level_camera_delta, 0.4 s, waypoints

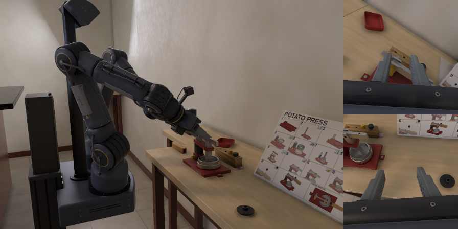R 93 270 983, 62 64 44, 58 1 -82, 54. L 92 303 1314, 76 40 51, 64 -33 -69, 31. Base. Camera 500, 0 20 98, 100 2 0

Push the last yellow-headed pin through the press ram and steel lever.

R501501500500500500500 L540490510455469505500
